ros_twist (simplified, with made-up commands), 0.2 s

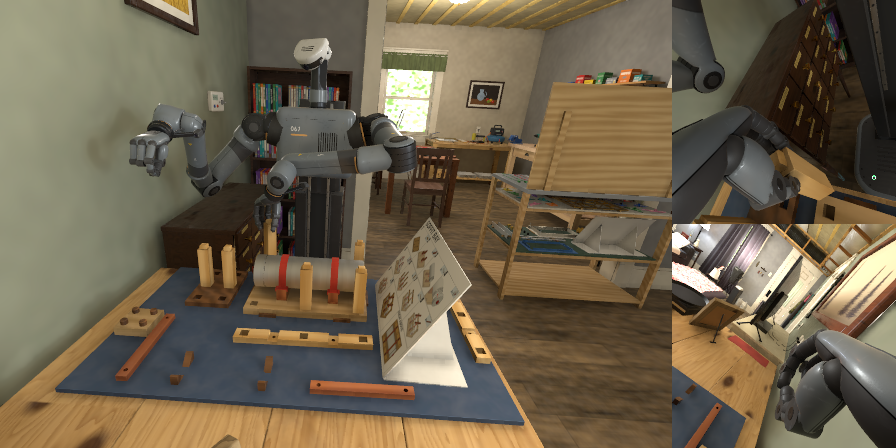R 539 -361 1125, 42 4 -91, 90 8 42, 0, tips 16 40 107, 24 51 108, 6 44 69, -13 41 61. L 284 -126 915, 1 0 -100, 73 69 1, 26, tips 16 -26 123, 25 -68 125, 6 -69 125, -14 -62 121. Base. Camera 1332 159 1322, -94 -5 -34, -7 100 5

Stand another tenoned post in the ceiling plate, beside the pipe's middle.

right_twist: {linear: {x: 0.000, y: 0.000, z: 0.000}, angular: {x: 0.00, y: 0.00, z: 0.00}}
right_gripper: {position: 0.000}
right_thumb: {thumb_x: 0.000, thumb_y: 0.000, thumb_z: 0.000}
right_index: {index_x: 0.000, index_y: 0.000, index_z: 0.000}
right_middle: {middle_x: 0.000, middle_y: 0.000, middle_z: 0.000}
right_ring: {ring_x: 0.000, ring_y: 0.000, ring_z: 0.000}
left_twist: {linear: {x: 0.017, y: 0.215, z: 0.003}, angular: {x: 0.01, y: -0.01, z: -1.03}}
left_gripper: {position: 0.011}
left_thumb: {thumb_x: 0.000, thumb_y: 0.000, thumb_z: 0.000}
left_index: {index_x: 0.000, index_y: 0.000, index_z: 0.000}
left_middle: {middle_x: 0.000, middle_y: 0.000, middle_z: 0.000}
left_ring: {ring_x: 0.000, ring_y: 0.000, ring_z: 0.000}
cmd_vel: {linear: {x: 0.000, y: 0.000}, angular: {z: 0.00}}
